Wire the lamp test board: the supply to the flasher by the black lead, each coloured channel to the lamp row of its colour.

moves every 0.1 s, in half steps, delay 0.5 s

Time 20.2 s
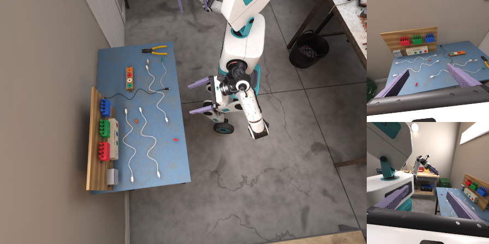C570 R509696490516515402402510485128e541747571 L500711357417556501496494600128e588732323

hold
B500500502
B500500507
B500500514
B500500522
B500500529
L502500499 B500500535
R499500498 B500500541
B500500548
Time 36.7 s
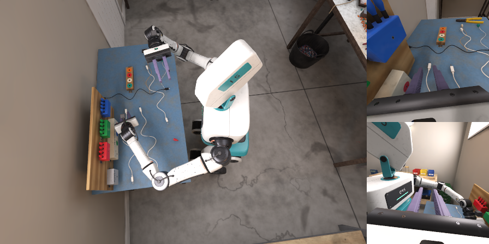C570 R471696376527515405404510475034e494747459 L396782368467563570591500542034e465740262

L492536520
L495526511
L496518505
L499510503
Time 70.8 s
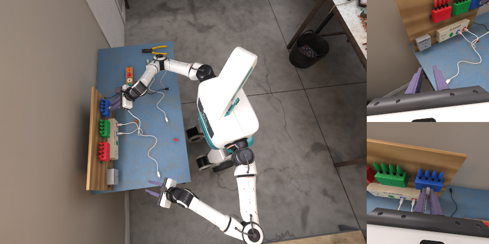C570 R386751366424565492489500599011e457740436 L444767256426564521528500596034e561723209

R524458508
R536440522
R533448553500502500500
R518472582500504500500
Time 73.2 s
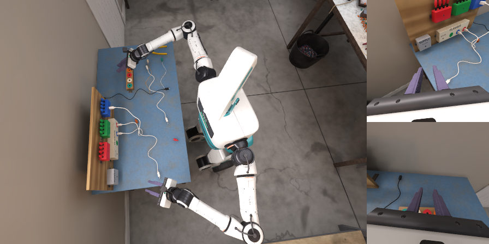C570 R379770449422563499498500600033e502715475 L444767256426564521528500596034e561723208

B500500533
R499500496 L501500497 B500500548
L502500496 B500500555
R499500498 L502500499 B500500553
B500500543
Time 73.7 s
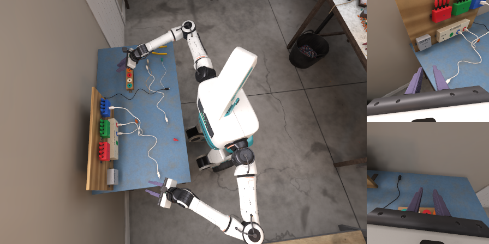C570 R378770446422563498497500600033e499715474 L445767255426564520526500597034e563723209

B500500527
R501500502498500501500 L498500501
R502500503 L497500502
hold
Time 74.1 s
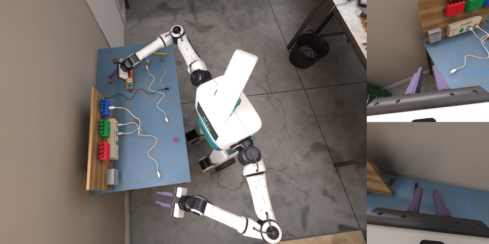C570 R364770417424563486481500598033e480715464 L461767238424564508511500599034e585723212

L500500500
hold
hold
R500526500
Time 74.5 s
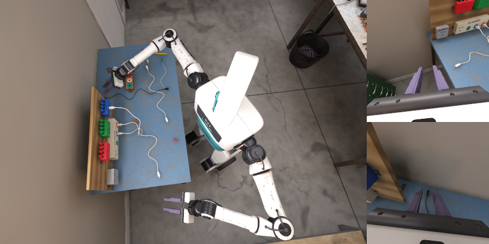C570 R361770408424563482477500597033e475715460 L466767234423564505506500600034e591724213

R498552501
R498556501
R500544500
R501528502
R499512503
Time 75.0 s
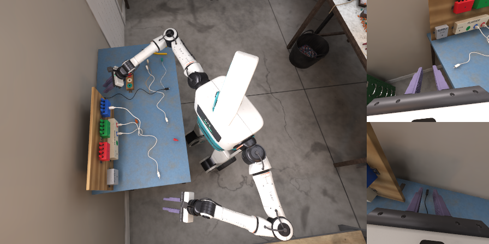C570 R361770408424563482477500597033e475715460 L466767234424564505506500600034e591723213

R500504500
hold
hold
hold
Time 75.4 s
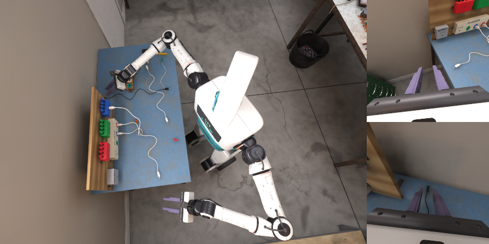C570 R361782408424563482477500597033e473717459 L466767234424564505506500600034e591724213

hold
R478512495500496500500
R456526491500492500500
R447536489500492500500
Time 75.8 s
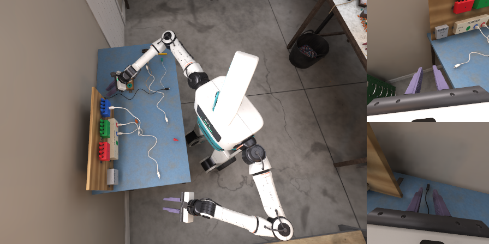C570 R361783409424563482477500597033e473718459 L466767234424564505506500600034e591724213

R450538490501492502500
R464538493501494502500
R478534495
R489526498
R493520497500500500500
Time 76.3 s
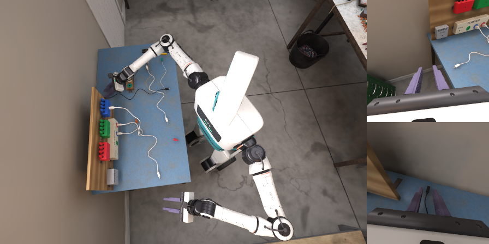C570 R354787407425563478472500596033e468725456 L466767234424564505506500600034e591724213

R497510499
hold
hold
R500500500500500500466
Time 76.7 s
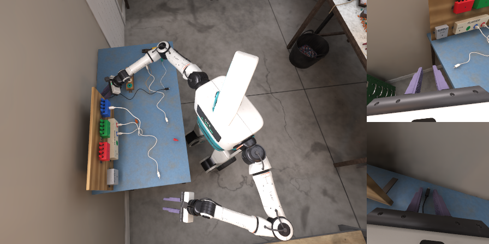C570 R348795406426563476470500595033e464733452 L466767234424564505506500600034e591723213

hold
hold
hold
hold
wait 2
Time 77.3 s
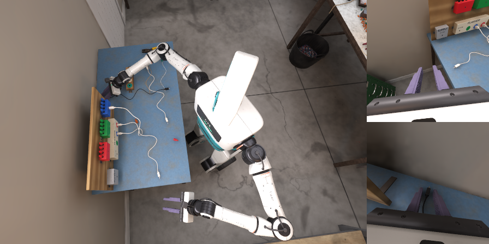C570 R347796406426563476470500595033e463733452 L466767234424564505506500600034e591724213

hold
R518470495
R538438492
R551420490
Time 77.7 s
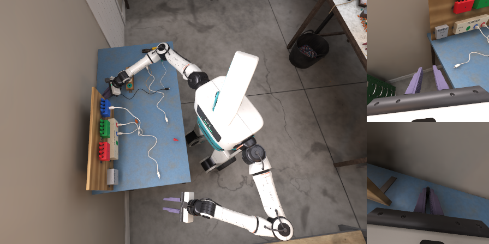C570 R347796406426563476470500595012e463733452 L466767234424564505506500600034e591724213

R555416485
R555414485501498497500
R556414487
R559416485501492497500
R563418482501486497500
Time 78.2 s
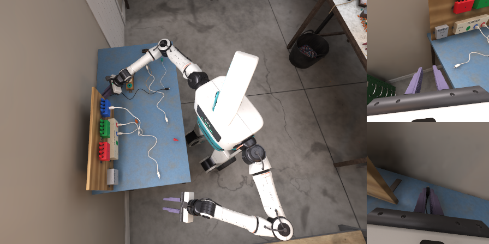C570 R354785404425562477470500595012e468725456 L466767234424564505506500600034e591723213

R566420480501480497500e552454516
R568422476501476497500e553464515
R571424472501474497500
R569428464501474497500
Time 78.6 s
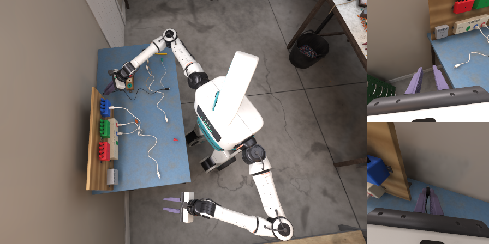C570 R367766401427563475468499595012e477712461 L466767234424564505506500600034e591724213

R563440444501478497500
R555456423501484497500
R542474408501492497500
R531488405
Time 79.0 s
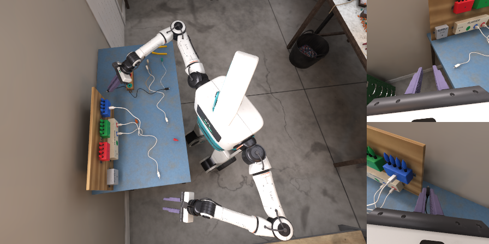C570 R382749396433565465453499588012e488703464 L466767234424564505506500600034e591724213

R520498417499500498500
R511502433499502498500
R507504442499504498500e400630446
R506508436499506498500e398628419
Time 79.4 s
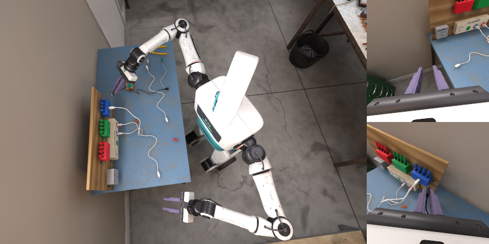C570 R394739380438567458443499582012e486703463 L466767234424564505506500600034e591724213

R506510415500508500500e398596390
R508514399503510501500e407562382
R508518396502510499500
R508520399500510500500
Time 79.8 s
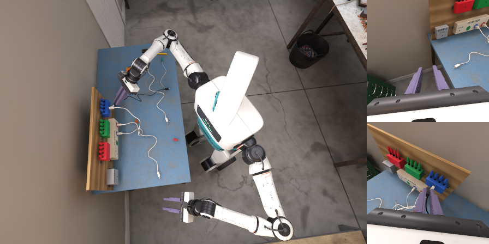C570 R397739365439567459444500583012e467723456 L466767234424564505506500600034e591723213

R508522399500512500500
R509524401500512500500
R511528401500510500500e475492408
R513532403498512501500e480470420
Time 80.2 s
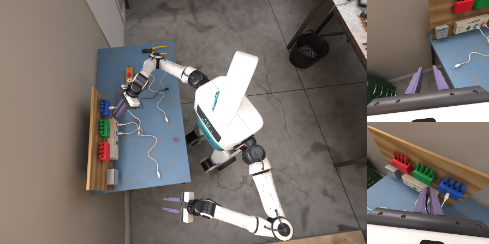C570 R398742344436568464450500587012e447739431 L466767234424564505506500600034e591724213

R512532406498512501500e484462422
R513538407498512501500e489458418
R516542408498512501500e495456417
R519548413498512501500e503460414
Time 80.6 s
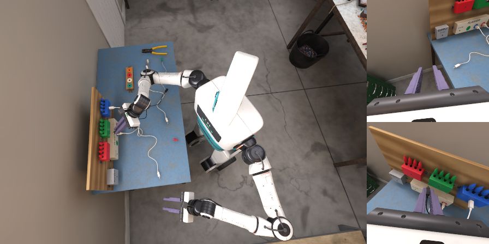C570 R400748322433568470459500591012e438741406 L466767234424564505506500600034e591723213

R522554418498514501500e510468414
R526560423498514501500e518478411
R528564426497514502500e525492411
R523568430498514504500e535498407
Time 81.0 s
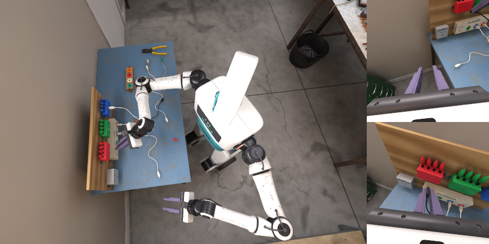C570 R403756301430567477469499595012e436732387 L466767234424564505506500600034e591724213

R515570432499514503500e541512413
R500564445499510503500
R480554466499506503500
R471532485
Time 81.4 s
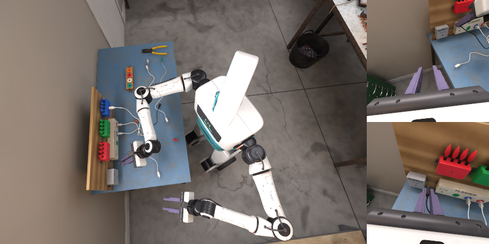C570 R408768284426566485480500598012e439727367 L466767234424564505506500600034e591724213

R482518495498500501500
R493508497
hold
hold
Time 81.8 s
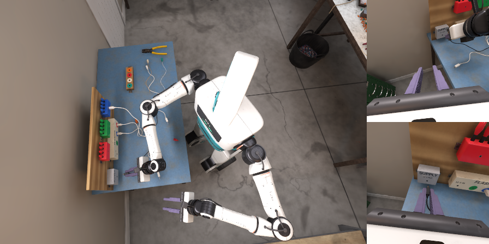C570 R407782272423563492489499599012e447731351 L466767234424564505506500600034e591723213

hold
hold
hold
R490498499
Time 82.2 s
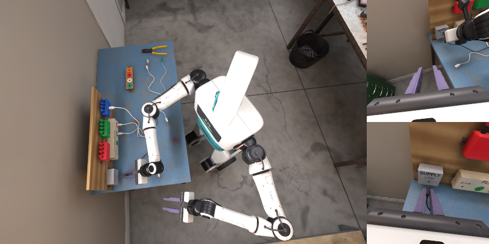C570 R405784271422563491489500599012e448732351 L466767234424564505506500600034e591723213

R479498497
R476498497
R482500498
R486500497
R487500499
R487500499
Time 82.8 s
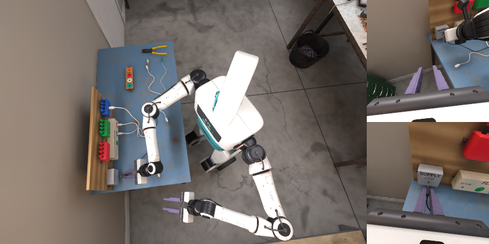C570 R402784271423563491489500599012e448732351 L466767234424564505506500600034e591723213

R486500497
hold
hold
hold
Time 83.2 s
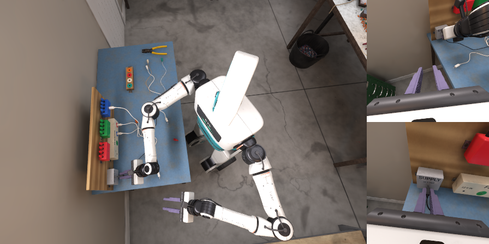C570 R399784271423563491489500599012e448732351 L466767234424564505506500600034e591723213

R484500498
R479500497
R473500496
R469500497
R467500498
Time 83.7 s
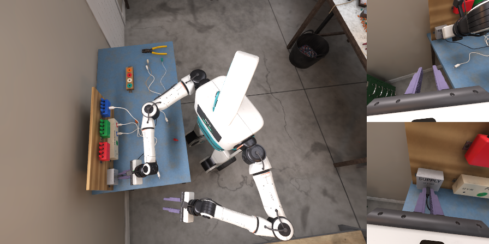C570 R398784271423563492489499599012e448732351 L466767234423564505506500600034e591723213

R470500498
R480500499
R491500501
R498500501
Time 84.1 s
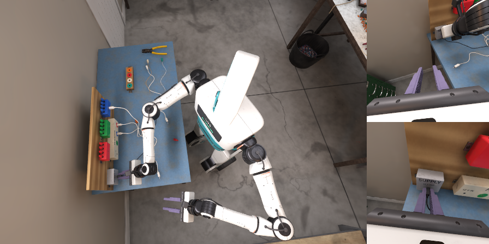C570 R397784270424564492489499599012e448732350 L467767235423564505506500600034e591723213

R503498501498500504500
R498498501
R493498500
hold
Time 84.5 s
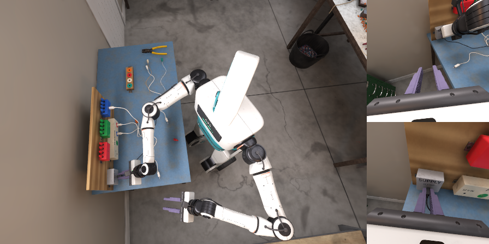C570 R397784270424564491488499599011e448732351 L466767234423564505506500600034e591723213

hold
R493498500
hold
R500500500500500500500
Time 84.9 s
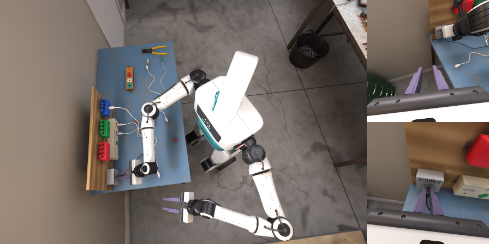C570 R397784270423563491488500599011e448732351 L466767234424564505506500600034e591723213

hold
hold
hold
R500500500500500500522
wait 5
L499500503
R514476503501500502500 L493506529500510500500
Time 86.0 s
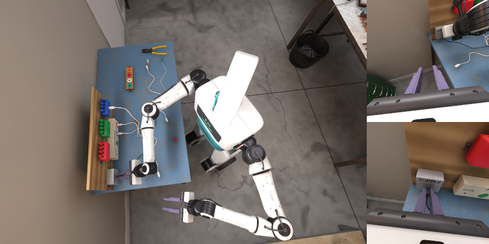C570 R397784270423564491488500599011e448732351 L466767234424564505506500600034e591723213

R529446507499498503500 L485512560500520500500
R538428521498492501500 L481516584500528500500
R540428538500484500500 L479518598500532500500
R531438551502474499500 L476518602499534498500
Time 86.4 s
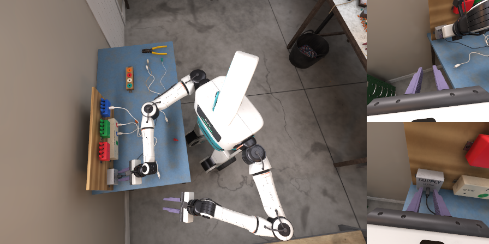C570 R397784270423563491488500599033e448732351 L466767235424564505506500600034e591723213

R521452561502468499500 L478518601499534498500e439506495
R513464566501466497500 L478518601500534500500e432502499
R513466566501464497500 L480518600500534500500
R513466566502464499500 L480518600502532499500
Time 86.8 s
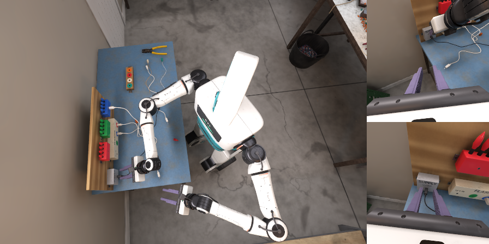C570 R405770275423562485482500598033e443725359 L462770252426564519525500597034e583725212

R513464566502464499500 L480518600500532500500
R514468568502464499500 L481518601500534500500
R514466568502464499500 L481518599500534500500
R515466567502464499500e531486626 L482518596500532500500
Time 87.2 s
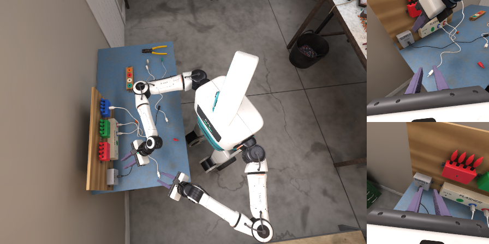C570 R409761289430563466457500590033e435721384 L458775274434565538550500587034e568727212

R515466567502464499500 L483518593500532500500
R515466567501464497500 L483514583500528500500e428512536
R516466568499464498500 L488512568500522500500e443506530
R516466568500464500500 L493508540500514500500
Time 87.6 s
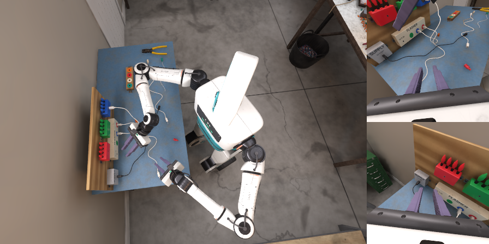C570 R412753304442563449434500575033e437719411 L454779296446565553570500571034e550730216

R516466568502464499500 L497504514
R516464568502464499500
R518466567502464499500
R515472559502468499500
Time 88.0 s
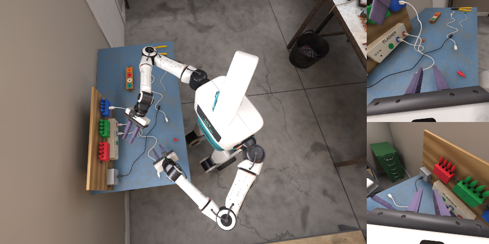C570 R416746319458564435416500554033e448717436 L450782315459565563584500555034e535733223

R513478549500474500500
R510486529500484500500
hold
hold
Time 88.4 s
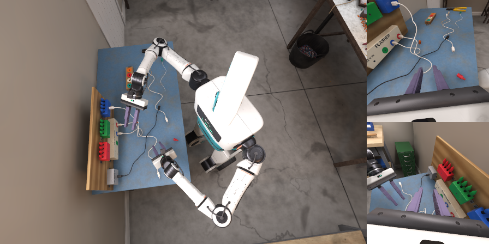C570 R420738334477564427405500530033e460719450 L450782317460565564585500553034e534734224

hold
hold
B500500494
B500500483
